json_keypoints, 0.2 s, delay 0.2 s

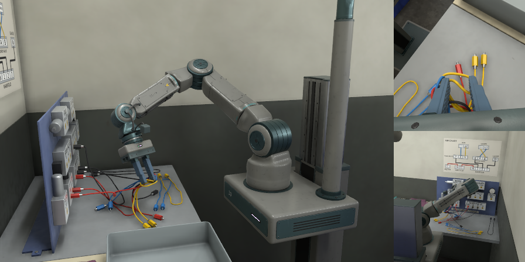R 454 -82 130, -25 44 -87, 84 54 3, 28. Base. Camera 647 1034 555, -30 -92 -23, -95 31 -1
{"arm": {"points": [483.2, -134.1, 234.3, 433.5, -94.7, 129.7, 473.7, -69.0, 131.2]}, "base": [0.0, 0.0, 0.000]}

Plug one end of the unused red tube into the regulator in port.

{"arm": {"points": [477.1, -137.0, 196.3, 433.4, -89.2, 92.5, 478.1, -72.0, 92.7]}, "base": [0.2, 0.0, 0.001]}
